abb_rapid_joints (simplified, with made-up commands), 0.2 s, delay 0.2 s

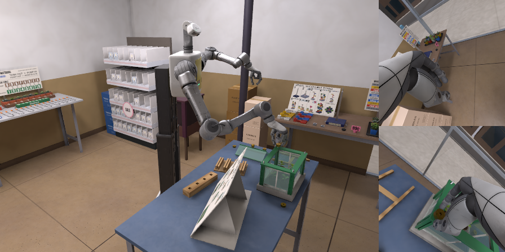R joints 25 34 -33 104 10 -86 61, 654 -284 186, -1 -1 -100, 94 -35 0, 16, tips 15 29 134, 16 73 135, 7 48 68, -11 47 60. L joints 5 94 -14 133 53 -62 67, 522 457 385, 0 0 -100, -98 -19 0, 18, tips 16 -34 134, 26 -68 135, 7 -68 135, -11 -44 71. Torso joints 900. Base. Camera 441 -1721 851, -21 91 -37, 98 21 -2
T_ROB_R: MoveAbsJ [25.1,34.0,-32.9,103.6,10.2,-85.7,60.9], v10, fine, tool0;
T_ROB_R: g_MoveTo 15.5;
T_ROB_R: Set_thumb [15.0,28.7,133.8];
T_ROB_R: Set_index [16.4,72.7,135.3];
T_ROB_R: Set_middle [7.1,48.1,67.8];
T_ROB_R: Set_ring [-10.8,46.7,60.3];
T_ROB_L: MoveAbsJ [5.2,93.9,-13.9,133.0,52.7,-62.1,66.7], v10, fine, tool0;
T_ROB_L: g_MoveTo 17.5;
T_ROB_L: Set_thumb [15.8,-34.0,134.0];
T_ROB_L: Set_index [25.8,-67.8,135.0];
T_ROB_L: Set_middle [6.9,-67.7,135.0];
T_ROB_L: Set_ring [-10.7,-43.9,71.4];
Set_torso [899.5];
Set_base [0.0,0.0,0.0];

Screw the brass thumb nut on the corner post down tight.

T_ROB_R: MoveAbsJ [27.8,49.8,-36.9,103.6,46.6,-57.7,15.9], v400, fine, tool0;
T_ROB_R: g_MoveTo 16.7;
T_ROB_R: Set_thumb [14.3,27.9,133.8];
T_ROB_R: Set_index [16.4,73.4,135.3];
T_ROB_R: Set_middle [7.1,47.8,75.4];
T_ROB_R: Set_ring [-10.7,44.3,69.1];
T_ROB_L: MoveAbsJ [5.4,93.7,-14.1,132.9,52.6,-62.1,66.6], v10, fine, tool0;
T_ROB_L: g_MoveTo 17.8;
T_ROB_L: Set_thumb [15.7,-33.9,134.0];
T_ROB_L: Set_middle [6.9,-67.8,135.1];
T_ROB_L: Set_ring [-10.7,-43.9,71.6];
Set_base [-0.1,-0.1,0.0];
